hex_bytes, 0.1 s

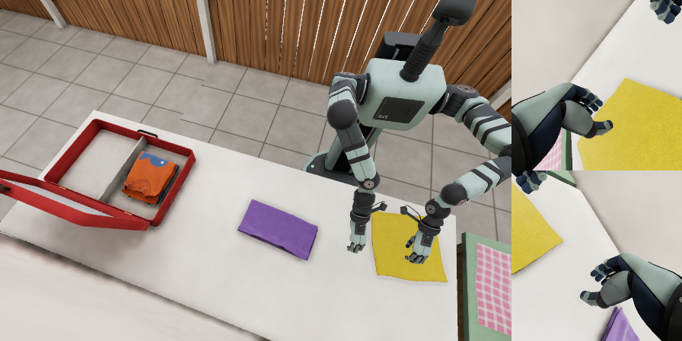R 364 998 249, 1 100 -5, -10 -5 -99, 31, tips 13 18 104, 17 61 106, 3 61 106, -11 61 102. L 553 997 214, -2 100 -5, 24 5 97, 30, tips 13 -18 104, 17 -60 105, 3 -61 106, -10 -61 102. Base. Camera 1082, 0 87 48, 100 0 0

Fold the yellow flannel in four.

8048018008008008009E28008008008008008008008008008008008007FC800801800800800A228008008008008008008008008008008008007FF90F829
